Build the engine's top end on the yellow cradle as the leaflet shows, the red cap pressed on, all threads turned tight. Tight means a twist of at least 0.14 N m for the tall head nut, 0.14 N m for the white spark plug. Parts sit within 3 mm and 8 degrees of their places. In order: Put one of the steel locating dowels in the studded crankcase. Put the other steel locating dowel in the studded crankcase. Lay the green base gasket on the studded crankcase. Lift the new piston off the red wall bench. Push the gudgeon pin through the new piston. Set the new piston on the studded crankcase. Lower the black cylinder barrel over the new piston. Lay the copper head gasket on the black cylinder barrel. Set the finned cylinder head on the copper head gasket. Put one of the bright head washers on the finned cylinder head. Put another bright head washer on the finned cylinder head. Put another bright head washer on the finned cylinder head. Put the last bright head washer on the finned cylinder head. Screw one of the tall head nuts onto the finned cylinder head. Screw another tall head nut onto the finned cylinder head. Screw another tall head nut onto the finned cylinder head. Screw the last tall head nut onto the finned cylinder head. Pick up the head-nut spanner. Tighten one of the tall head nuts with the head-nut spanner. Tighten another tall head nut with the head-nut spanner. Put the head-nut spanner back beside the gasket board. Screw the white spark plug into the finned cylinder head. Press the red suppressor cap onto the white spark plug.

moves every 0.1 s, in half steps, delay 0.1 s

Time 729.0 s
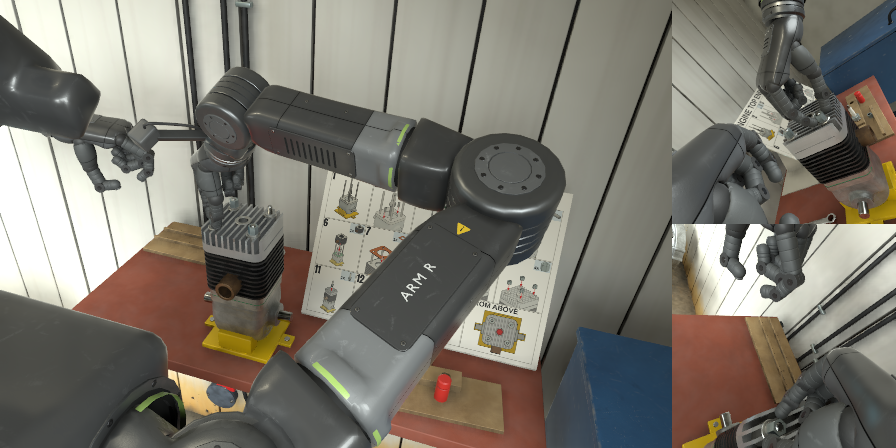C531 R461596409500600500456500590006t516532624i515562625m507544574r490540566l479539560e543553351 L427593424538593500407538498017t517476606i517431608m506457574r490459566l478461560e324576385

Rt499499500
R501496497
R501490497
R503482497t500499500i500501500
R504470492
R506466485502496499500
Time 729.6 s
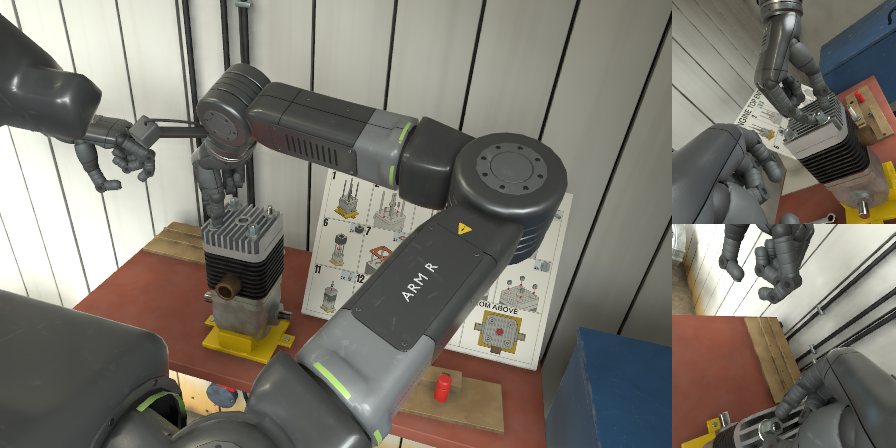C531 R462594409500600500455500589007t515531624i516563625m507544574r490540566l479539560e543552351 L427593424538593500407538498017t517476606i517431608m506457574r490459566l478461560e324576385

R516490461503490497500e522494473
R526522434502484495500
R536540420504480494500
R539546419504478494500
R545552429504476494500
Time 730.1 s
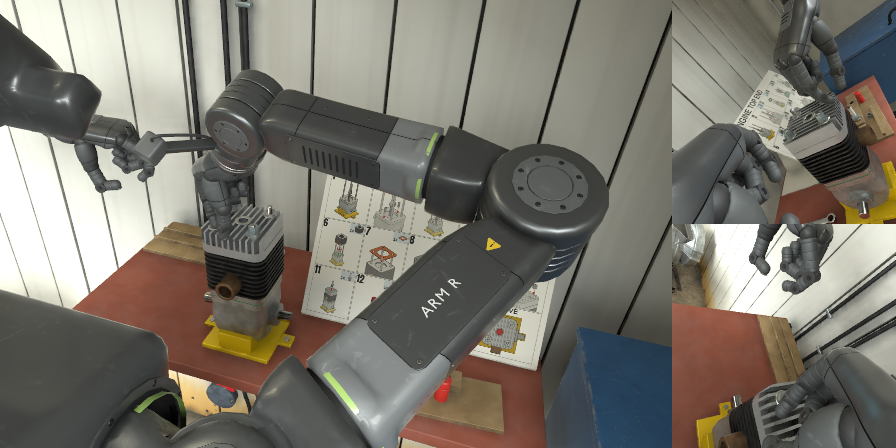C531 R466595398503600503446499584008t515530624i516563625m507544574r490540566l479539560e550554343 L427593424538593500407538498017t517476606i517431608m506457574r490459566l478461560e324576385

R550556442504474492500
R560560460506472494500
R567560475506472494500e549554428
R576562486507472495500e541552422
R580564493509470495500
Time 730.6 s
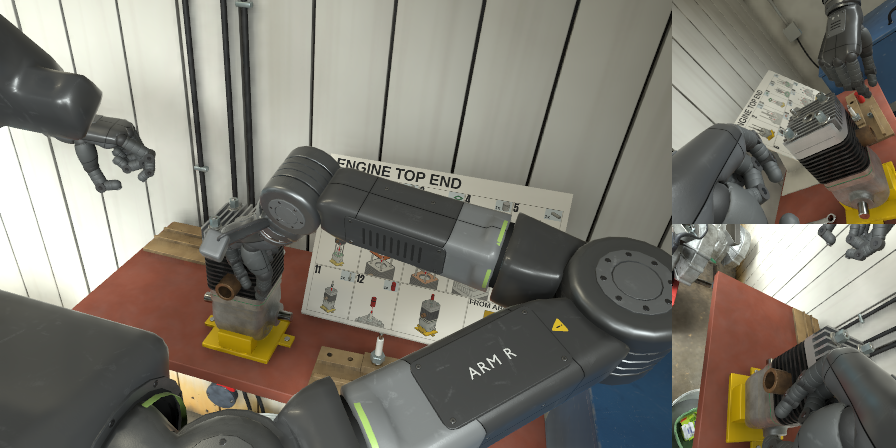C531 R481610385507599509428499569008t515530624i516563625m507544574r490540566l479539560e564567327 L427593424538593500407538498017t517476606i517431608m506457574r490459566l478461560e324576385

R582566497511470494500
R580568500508470493500
R581564502508470493500
R583566501510470492500
R582566499511470494500
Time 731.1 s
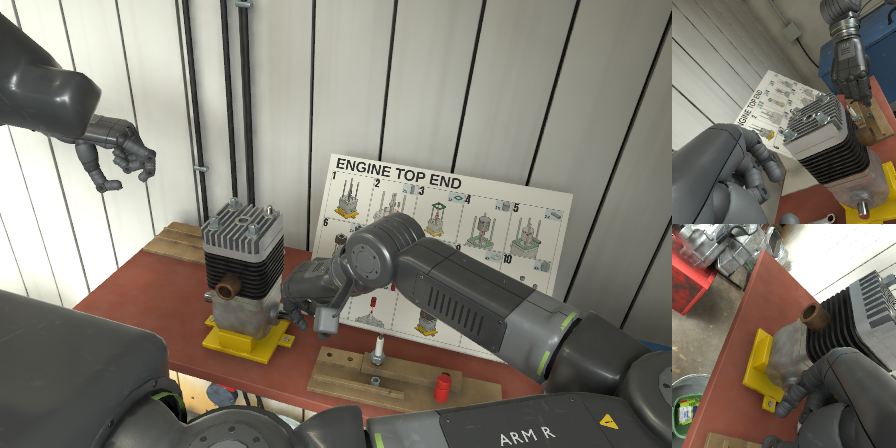C531 R502628385508598519412498548008t515530624i516563625m507544574r490540566l479539560e571580308 L428593424538593500407538498017t517476606i517431608m506457574r490459566l478461560e324576385

R578562498511470494500
R571556498509472495500
R559546499507476495500
R542532500505484496500
R525518500503490497500
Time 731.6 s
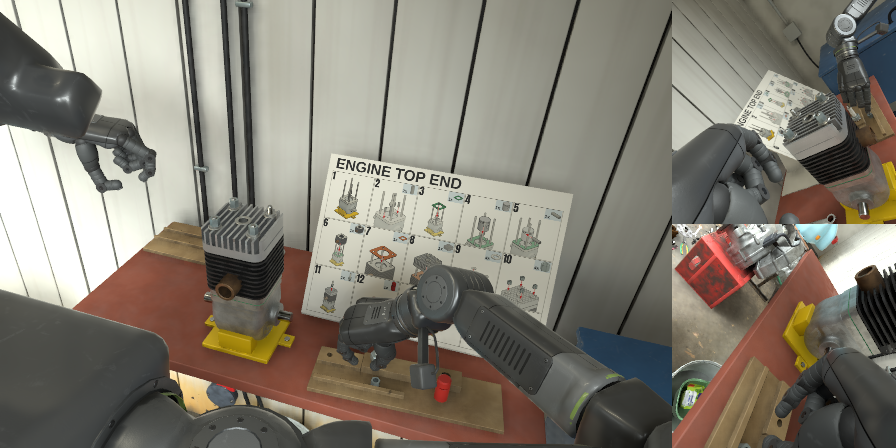C531 R522645385506596529403499523008t515530624i516563625m507544574r490540566l479539560e572586298 L428593424538593500407538498017t517476606i517431608m506457574r490459566l478461560e324576385

R510506499
R502500499501498497500
hold
R497498499
R499498498
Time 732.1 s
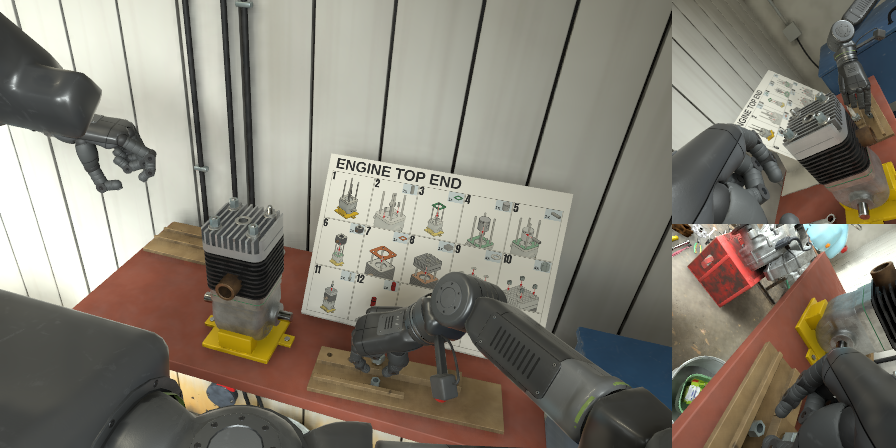C531 R525646386507595530402500520008t515530624i516563625m507544574r490540566l479539560e572587298 L428593424538593500407538498017t517476606i517431608m506457574r490459566l478461560e324576385

hold
R497498499
hold
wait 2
R499506498
R500514500
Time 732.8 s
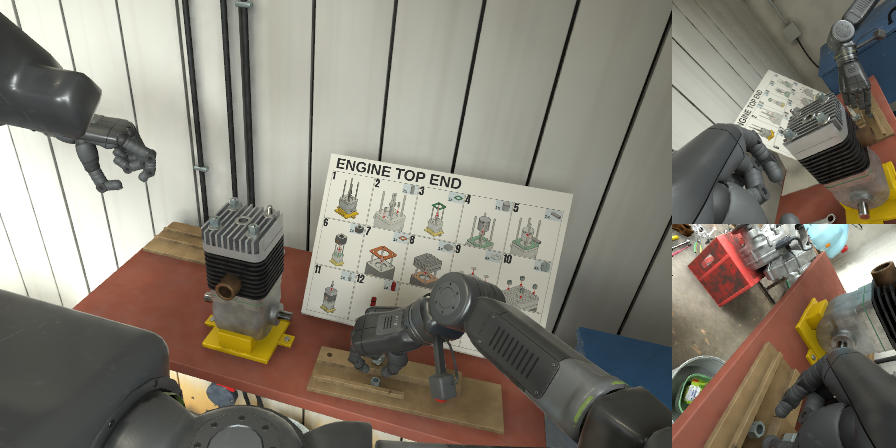C531 R524647386507595530402500520008t515530624i516563625m507544574r490540566l479539560e572587298 L428593424538593500407538498017t517476606i517431608m506457574r490459566l478461560e324576385

R500520500
R499520498
R499518498
R499510498
R499504498
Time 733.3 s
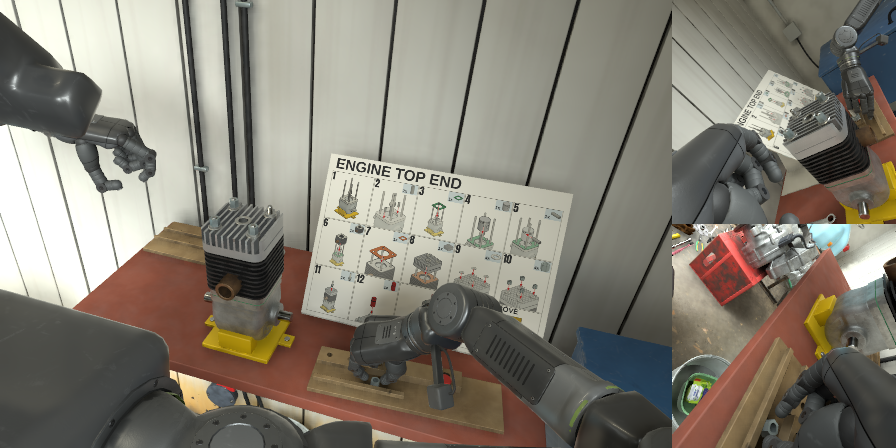C531 R525651386507595530402500520008t515530624i516563625m507544574r490540566l479539560e572588299 L428593424538593500407538498017t517476606i517431608m506457574r490459566l478461560e324576385

hold
hold
Rt500503500i500499500
Rt500505500i500496500
R499498498
Rt500504500i500496500
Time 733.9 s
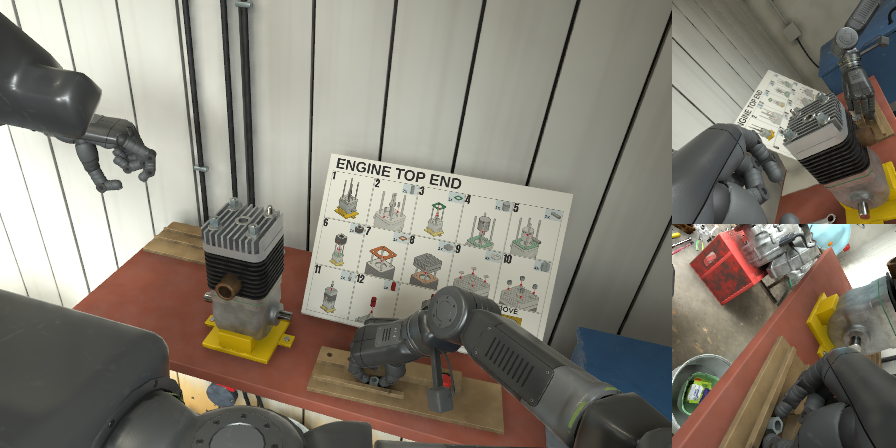C531 R525652386507595530402500520004t515533624i516561625m507544574r490540566l479539560e572588299 L428593424538593500407538498017t517476606i517431608m506457574r490459566l478461560e324576385

Rt500501500i500499500
Rt501505498i501495498m500500499r500500499l500500499
Rt501508497i501492497m500500497r500500497l500500497
R499496498
R499492498t501508498m500500497r500500497l501500497
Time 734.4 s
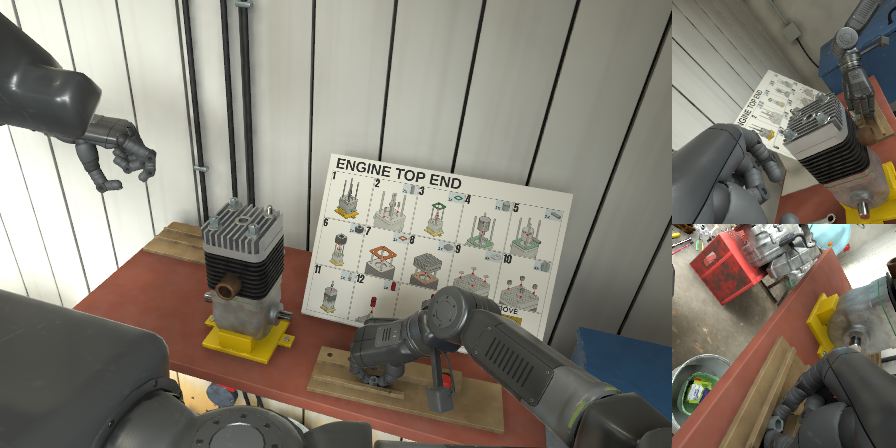C531 R525652386507595530402500520002t515535624i516559625m507544573r490540565l479539559e572588299 L428593424538593500407538498017t517476606i517431608m506457574r490459566l478461560e324576385

R499484498m500500497r500500497l501500498
R499478498m500500497r500500497l500500498
R499474498m500500497r500500497l500500498
R499476498
R497484499m500500497r500501497l500501498
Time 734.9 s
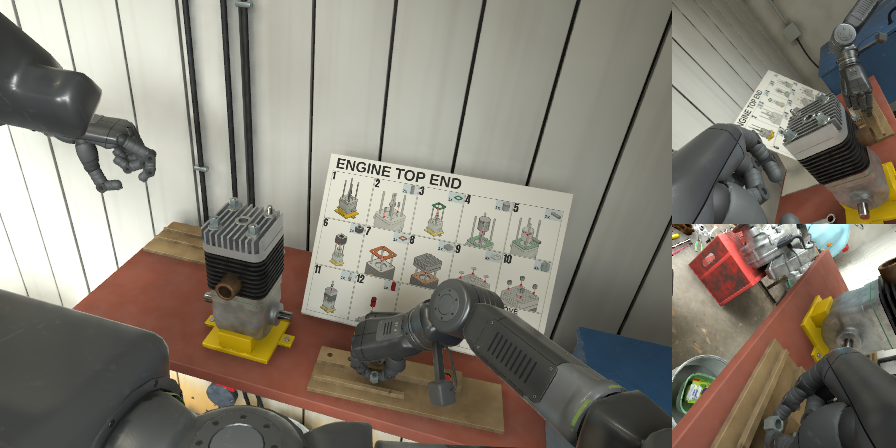C531 R525649386507595530402500520001t515535624i516559625m507544568r490540560l479539555e572587299 L428593424538593500407538498017t517476606i517431608m506457574r490459566l478461560e324576385

hold
hold
Rm500500497r499501498l500501498
R500496500e501492502
R494490502
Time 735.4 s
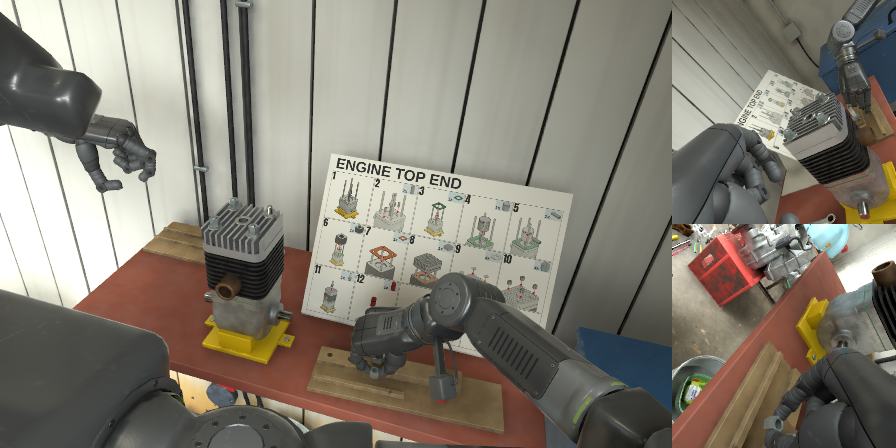C531 R524647386507595530402500520001t515535624i516559625m507544564r490541557l479541552e572587298 L428593424538593500407538498017t517476606i517431608m506457574r490459566l478461560e324576385

R488478508m500501499r500502499l500501499
R476460517500502500500
R464442525500504500500
R452428533500506500500
R446418540500506500500
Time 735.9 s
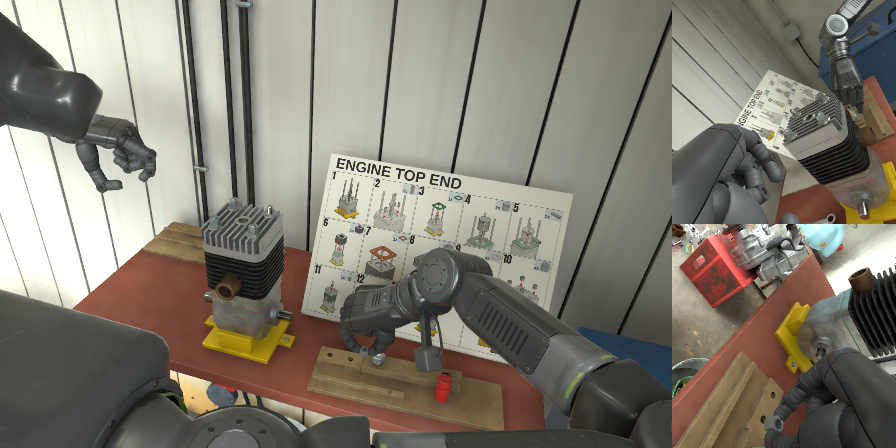C531 R517636392507595530403500523002t515535624i516559625m507545562r490543556l478542550e571584305 L428593424538593500407538498017t517476606i517431608m506457574r490459566l478461560e324576385

R444412541500506500500e491468560
R444412541500506500500e486460564
R444412541500506500500e482456563
R444410541503506501500
R444412541502506499500
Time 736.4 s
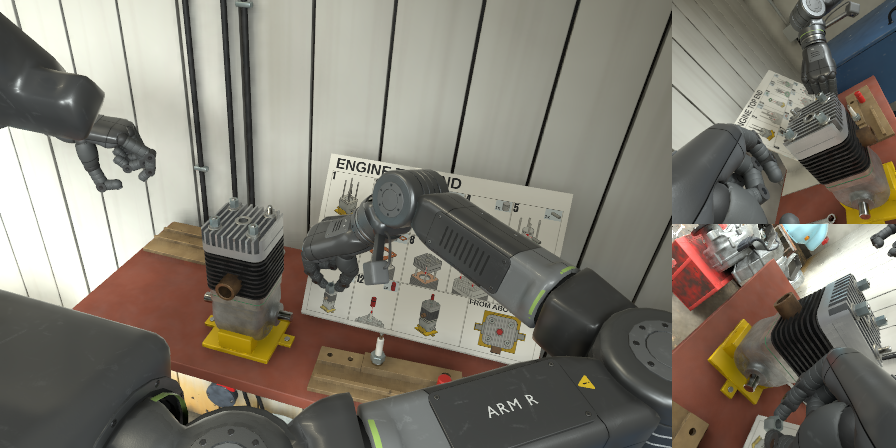C531 R503613403509595529404500528002t515535624i516559625m507545562r490543556l478542550e567574322 L428592424538593501407538498017t517476606i517431608m506457574r490459566l478461560e324576385

R444416541500506500500
R443418543500508500500e461448564
R441420544500508500500e456446562
R439424544502506499500e450450562
R441436544502506499500e448458558
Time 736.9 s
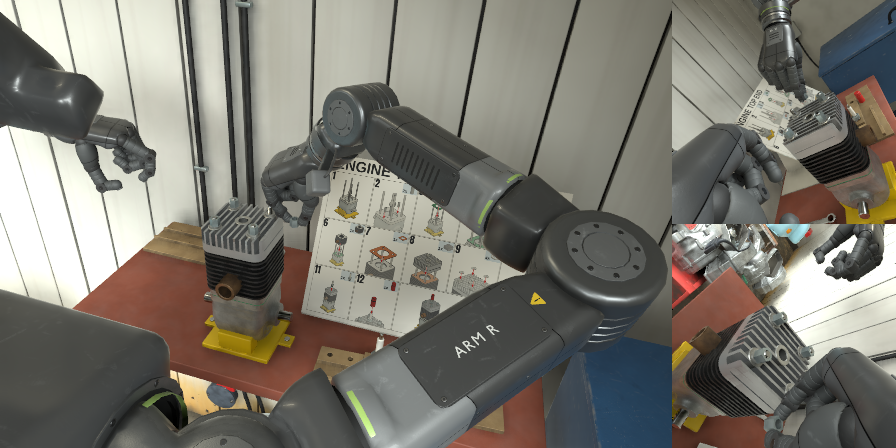C531 R488592415511595528406501534002t515535624i516559625m507545562r490543556l478542550e557561339 L427592424538593500407538498017t517476606i517431608m506457574r490459566l478461560e324576385

R454468533e463476540
R471496521500504500500e479492524
R490514508e494502508
R500516500
hold
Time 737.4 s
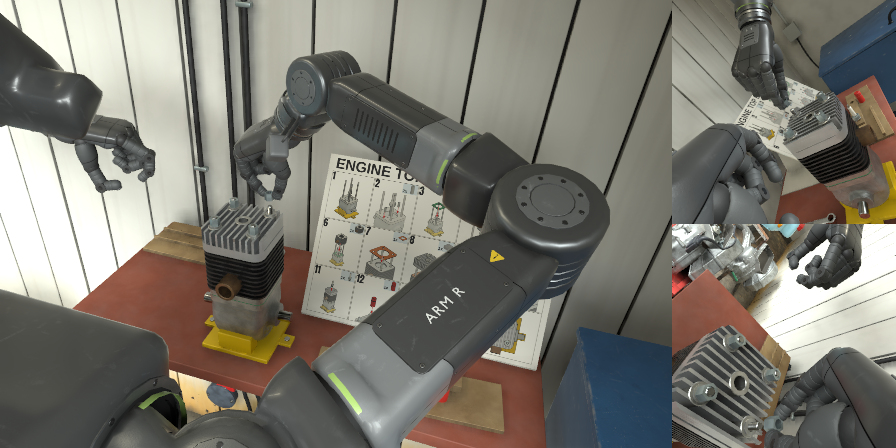C531 R481590420512595528407501537002t515535624i516559625m507545562r490543556l478542550e551557345 L427593424538593500407538498017t517476606i517431608m506457574r490459566l478461560e324576385

R501502497
hold
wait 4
R503498497
hold
hold
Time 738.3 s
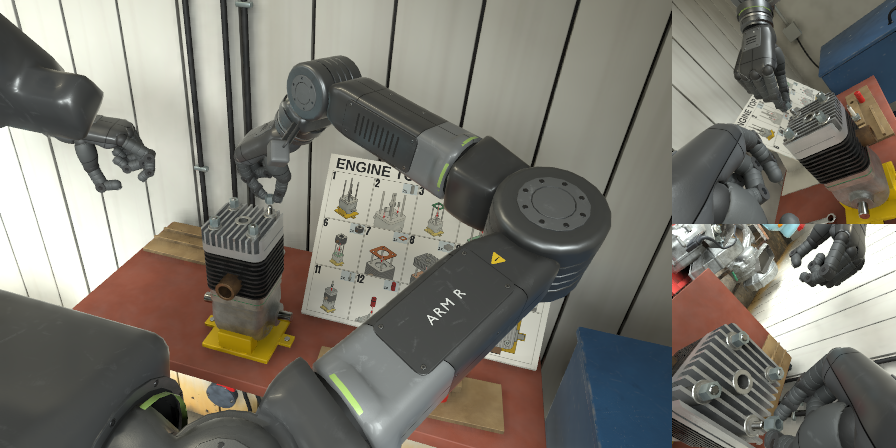C531 R481591420512595528407501537002t515535624i516559625m507545562r490543556l478542550e551558345 L427593424538593500407538498017t517476606i517431608m506457574r490459566l478461560e324576385

hold
R501504497498500501500
R501508497
R501510497498500501500
R501508497
R501504497
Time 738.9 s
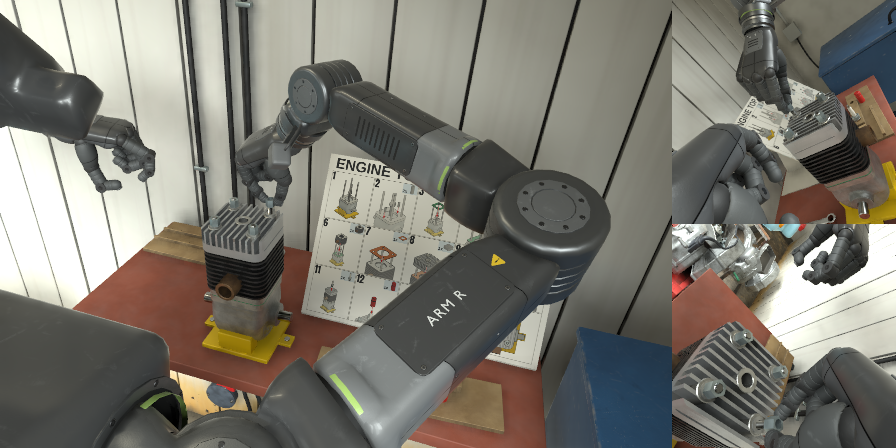C531 R481593420512596527407501537002t515535624i516559625m507545562r490543556l478542550e551559345 L427593424538593500407538498017t517476606i517431608m506457574r490459566l478461560e324576385

hold
R501498497
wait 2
R501500497
R501504497
R501504497
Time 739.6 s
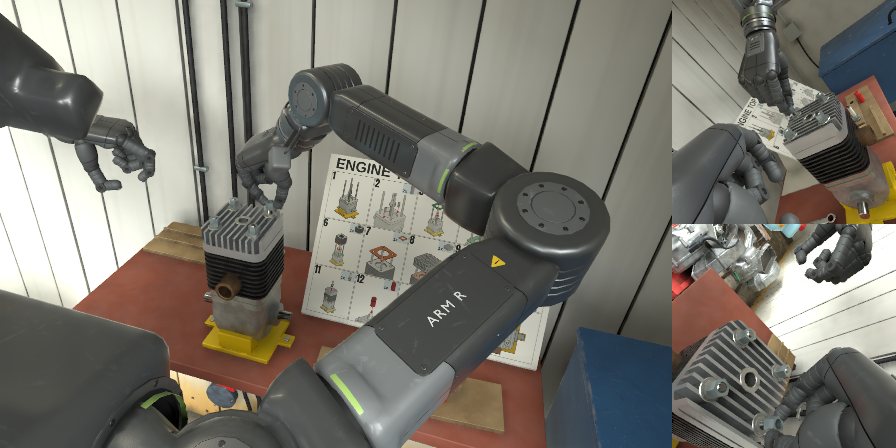C531 R481594420512596527407501537002t515535624i516559625m507545562r490543556l478542550e551559345 L427593424538593500407538498017t517476606i517431608m506457574r490459566l478461560e324576385

R501504497500502500500
R501502497500516500500
R501500497500532500500
R499500498500540500500
R499500498500540500500e488466496
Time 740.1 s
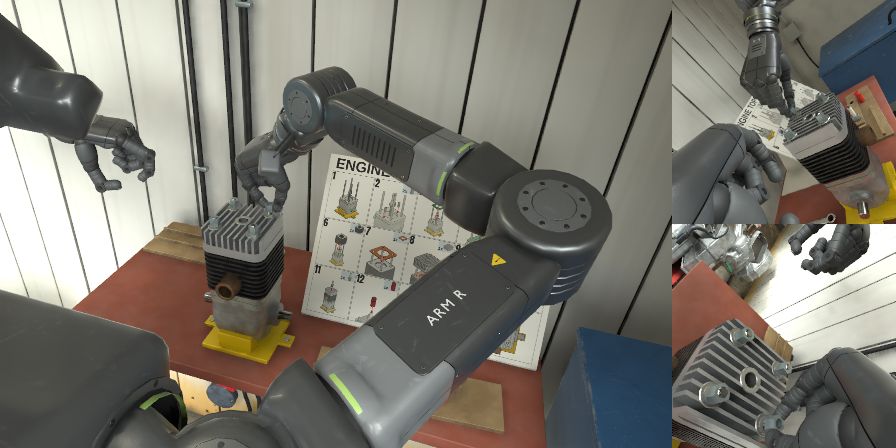C531 R481595420515596525414501550002t515536624i516559625m507545562r490543556l478542550e551557344 L427593424538593500407538498017t517476606i517431608m506457574r490459566l478461560e324576385

R499500498500540500500
R499500498500540500500
R501500497500540500500
R501500497500540500500
R500500500502540499500
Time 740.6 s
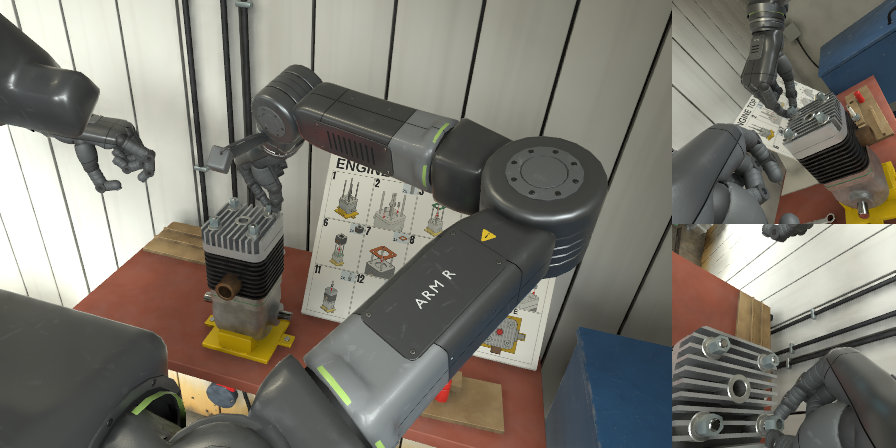C531 R481595420523596517437501578002t515536624i516559625m507545562r490543556l478542550e547549345 L427593424538593500407538498017t517476606i517431608m506457574r490459566l478461560e324576385

R499500498502538499500t502506499i501495499e475472507
R501498497500524500500t501502500i500499500
Rt500500499i500501500
R501500497500502500500t500499500i500501500
R501500497t500499500
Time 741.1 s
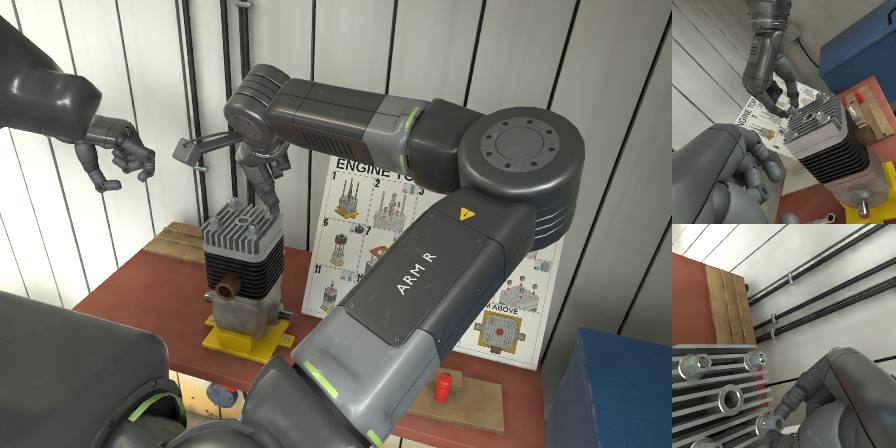C531 R481595420527596512455501589003t514535624i516560625m507545562r490543556l478542550e543545345 L427593424538593500407538498017t517476606i517431608m506457574r490459566l478461560e324576386

hold
R501496497499500503500
R501498497495500510500
R504498499492500520500
R504500501490500525500
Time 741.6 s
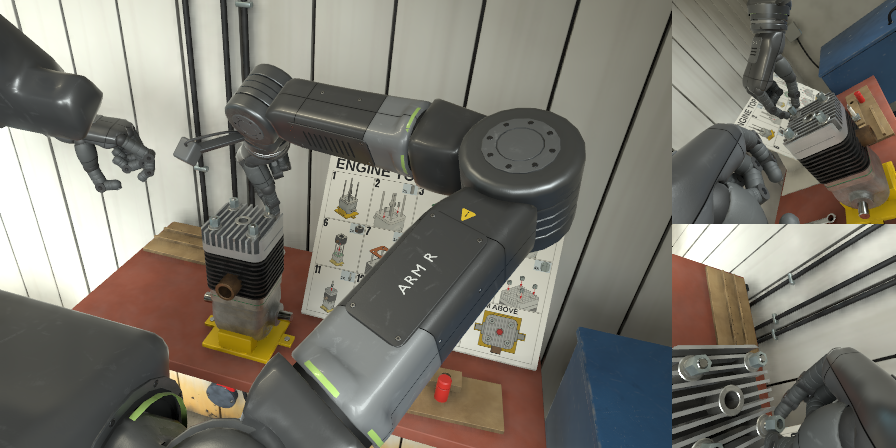C531 R481595420522597510456501590004t514534624i516561625m507545562r490543556l478542550e545547345 L427593424538593500407538498017t517476606i517431608m506457574r490459566l478461560e324576385

R506500500490500525500
R504500501490500525500
R503498497490500525500
R497500484i500499500
R493498475498500505500
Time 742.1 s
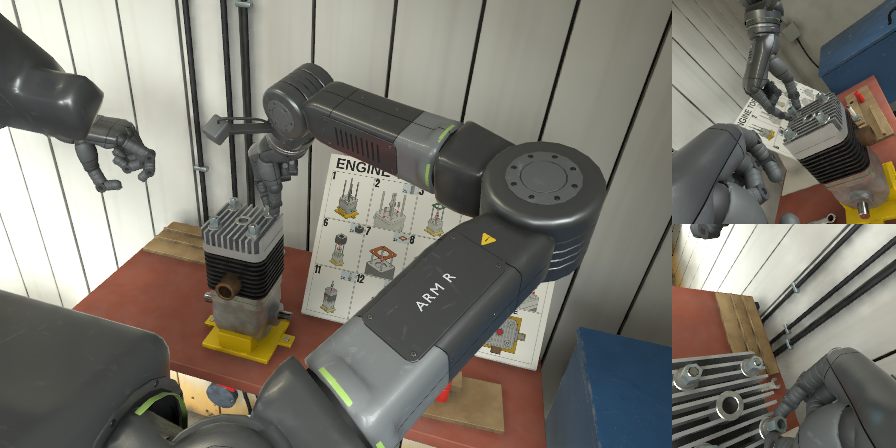C531 R481596420502600501456500590005t514534624i516561625m507545562r490543556l478542550e549553344 L427593424538593500407538498017t517476606i517431608m506457574r490459566l478461560e324576385

R512498487
R533498510i500495499e511506490
R527500529500500500500i500493498e496504508
R502500531i500491497
R472500512t500498500i500497499m500500502r500499501l500499501
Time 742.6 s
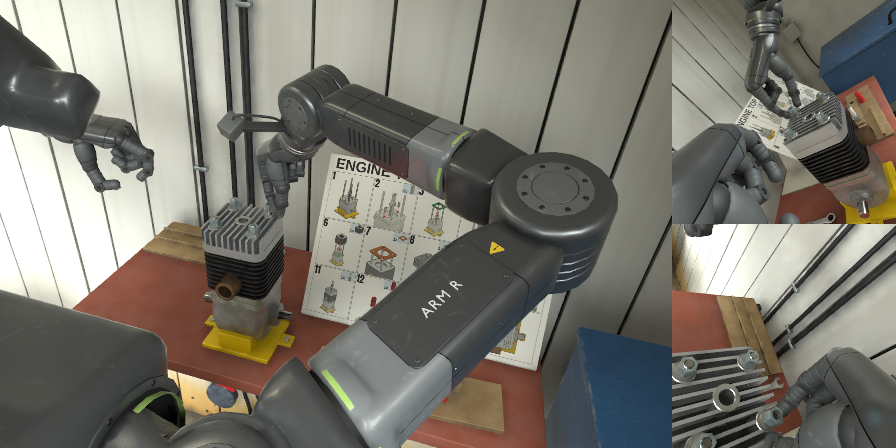C531 R483596421500600500455500589004t514534624i516560625m507545562r490543556l478542550e549554345 L427592424538593500407538498017t517476606i517431608m506457574r490459566l478461560e324576385

R457496487i500502501r500499502l501497503
R473496465t503499500m500498507r500498506l501498505
R498496458t508503500
R532498482i500501500r500499504l500500503
R544498512t501501500m499500502
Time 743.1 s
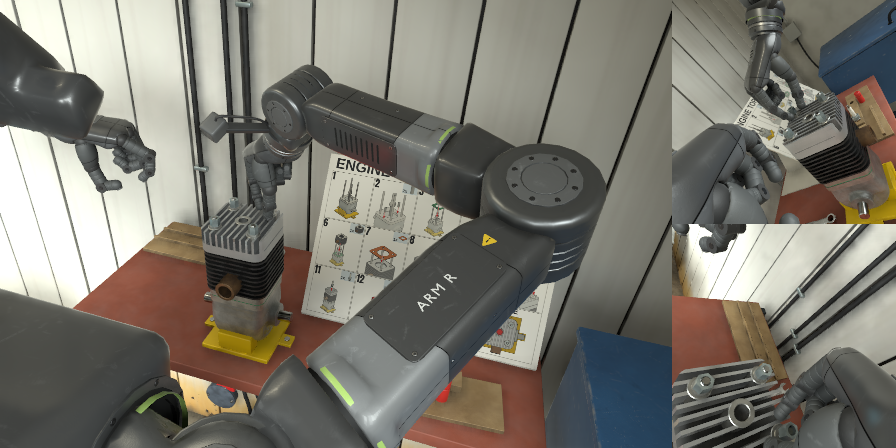C531 R479595417500600500455500589006t515531625i516561625m507543569r490541561l479540555e551553343 L427593424538593500407538498017t517476606i517431608m506457574r490459566l478461560e324576385

R530500532m499500502r500500502l500500502e496504508
R505500534i499496499m500500502r500500502
R472498512m500500502r500500502l500500502
R456498483m500500502r500500502
R473496465m500500502
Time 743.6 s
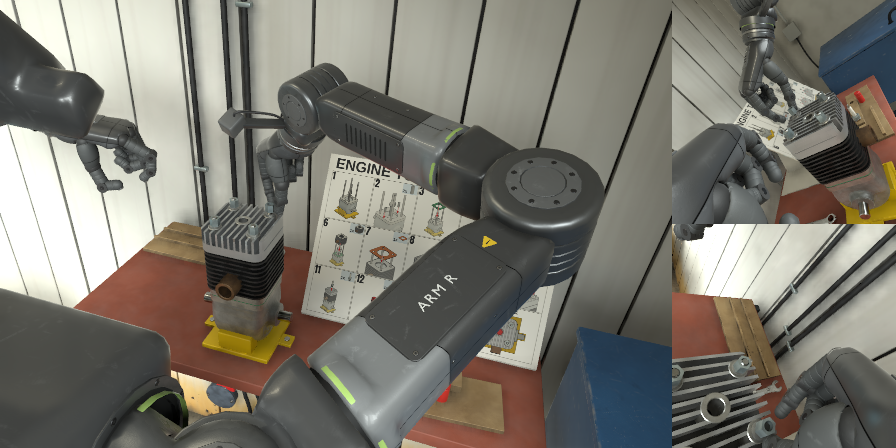C531 R481596422500600500456500590008t511529625i515562625m506543572r490541564l478540558e548553346 L428593424538593500407538498017t517476606i517431608m506457574r490459566l478461560e324576385

R499496460
R533498484l501500501
R544500510
R530500532r500500501
R503500533m500500501e483496519
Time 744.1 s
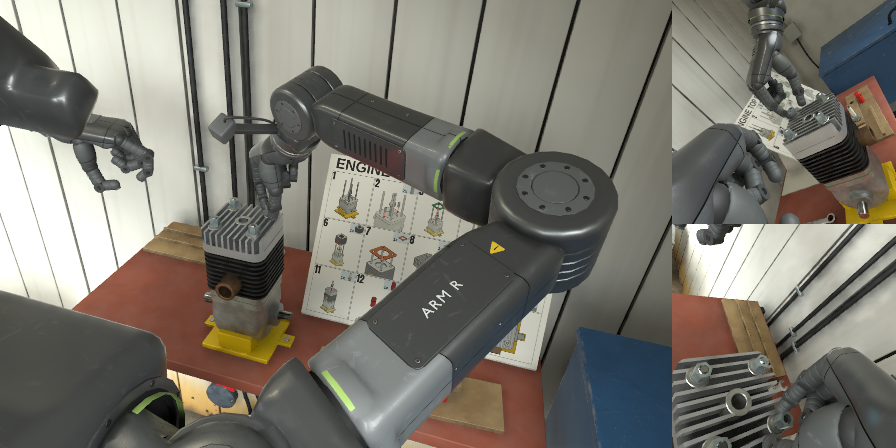C531 R483596419500600500455500589008t515531625i515565626m506543573r490541565l479540559e551555343 L427593424538593501407538498017t517476606i517431608m506457574r490459566l478461560e324576385

R470498510
R455496486
R466496482
R482496489
Rt504505499
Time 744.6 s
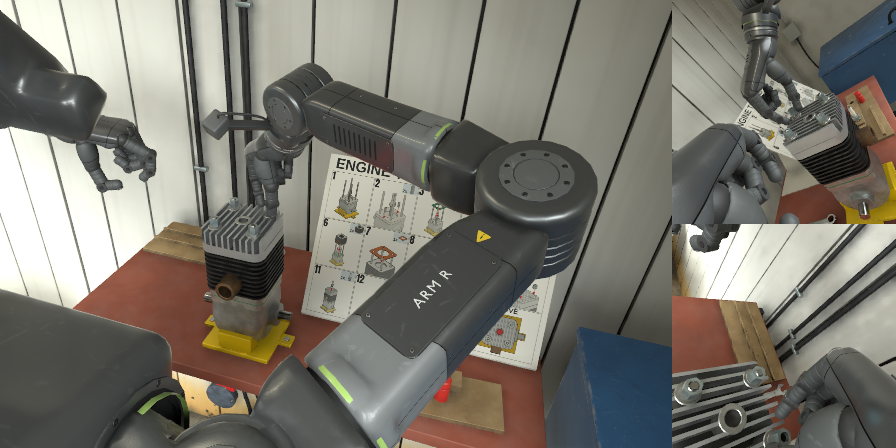C531 R477596420500600500455500589009t514529625i515562625m507543574r490541566l479540559e547552346 L428592423538593501407538498017t517476606i517431608m506457574r490459566l478461560e324576385

hold
Rt500501500
Rt499500500
R506498487
R513498470
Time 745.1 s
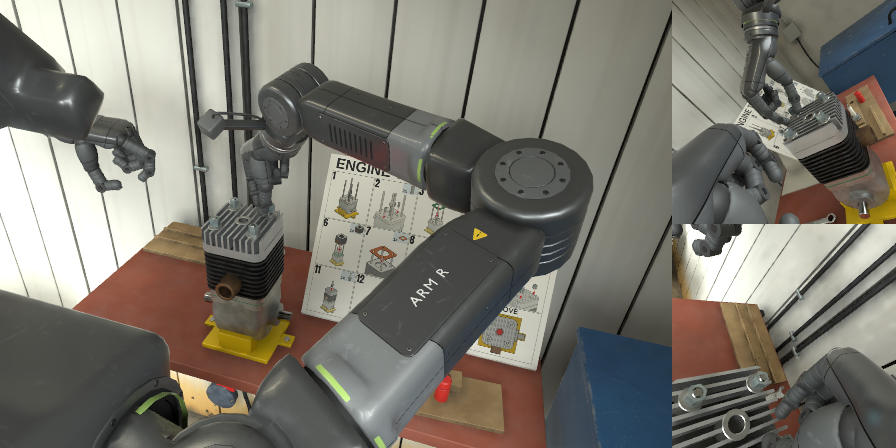C531 R477596421500600500455500589006t516532624i515562625m507543574r490541566l479540559e547552346 L427593424538593500407538498017t517476606i517431608m506457574r490459566l478461560e324576385

R527498474t499499500
R544498498
R537498521
R519500536
R485500524e475490526
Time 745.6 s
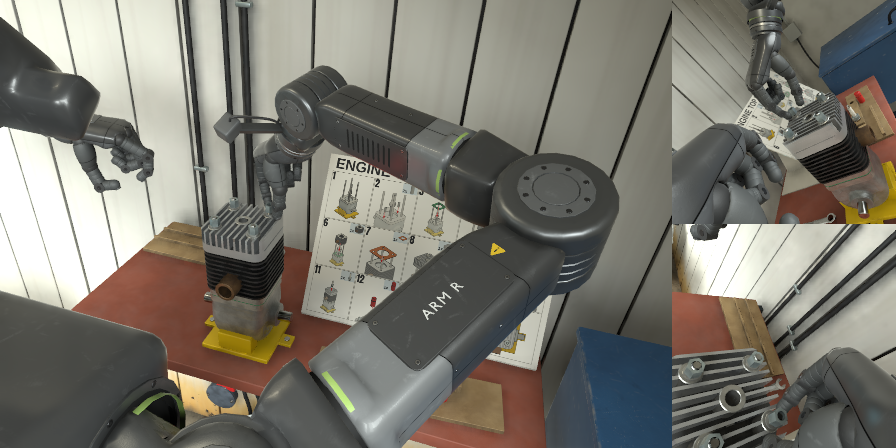C531 R484596420500600500455500589007t515531624i515563626m507543574r490541566l479540559e550555344 L427593424538593500407538498017t517476606i517431608m506457574r490459566l478461560e324576386

R460498499
R463496473
R486496458t504503500
R517496471t505505499
R542498498t501502500
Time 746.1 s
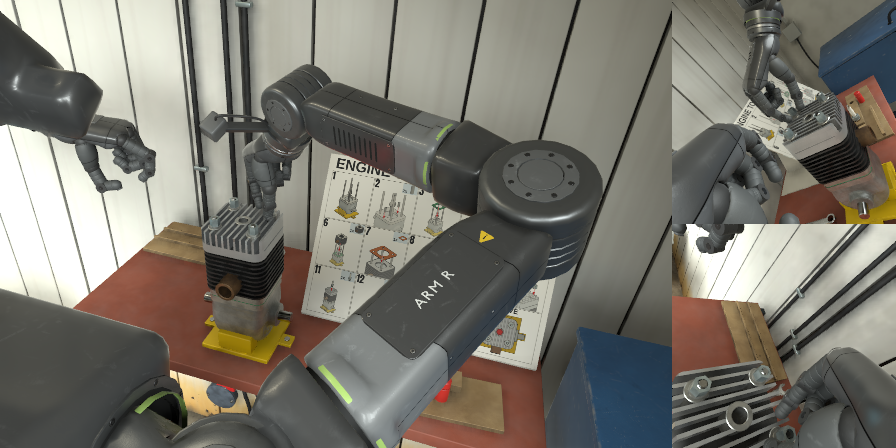C531 R478596417500600500455500589007t515530625i515562625m507543574r490541566l479540559e550552343 L427593424538593500407538498017t517476606i517431608m506457574r490459566l478461560e324576385

R538500523
R521500537
R487500524
R459498497
R461496473e490484501
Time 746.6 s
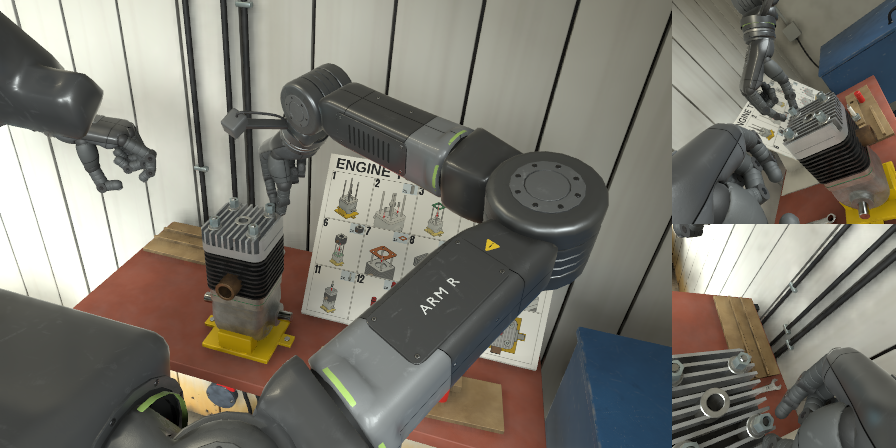C531 R482596423500600500455500590007t514530625i515562625m507543574r490541566l479540559e548554346 L428593424538593500407538498017t517476606i517431608m506457574r490459566l478461560e324576385

R486496458e507488483
R517496471t505505499e519500476
R544498498t501501499e521510480
R539500522
R519502538t499499500
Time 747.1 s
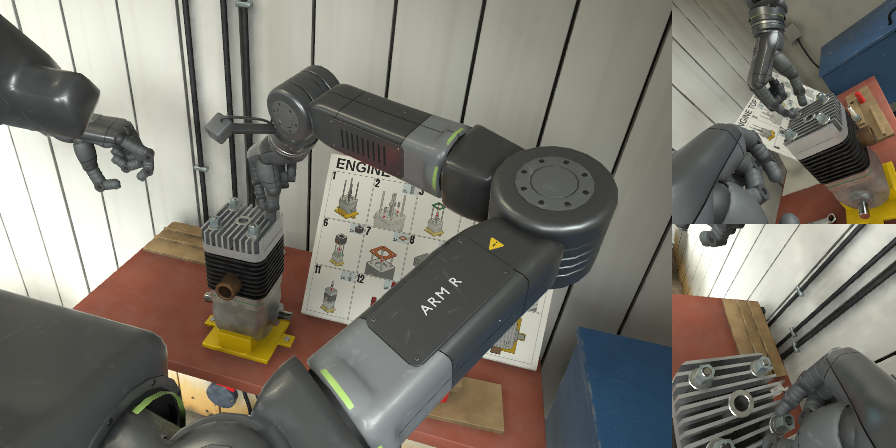C531 R482595418500600500455499589008t516532624i515567626m507543574r490541566l479540559e551554342 L427593423538593501407538498017t517476606i517431608m506457574r490459566l478461560e324577385

R483498525
R459498497
R463496473
R486496458t504503500
R517496471t505505499
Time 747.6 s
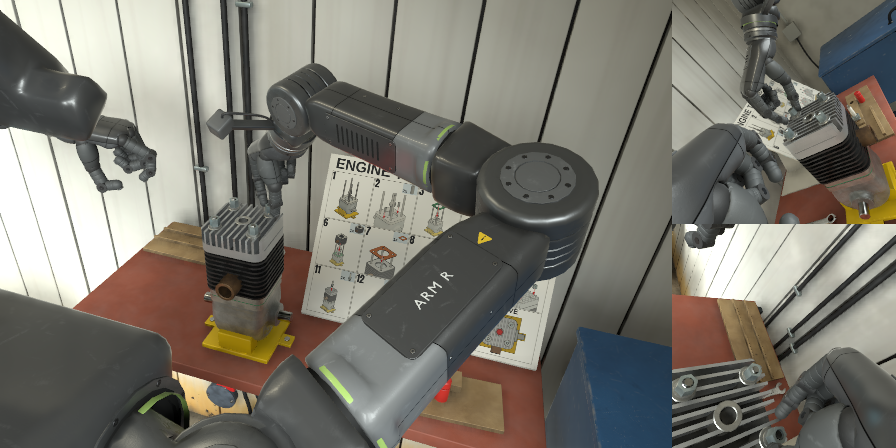C531 R478596419500600500455500589009t513529625i515562625m507543574r490541566l479540559e549552345 L428593424538593500407538498017t517476606i517431608m506457574r490459566l478461560e324576385

R544498498t502502500
R539500522t500501500e507506495
R519502536t499500500
R485498524
R459498497
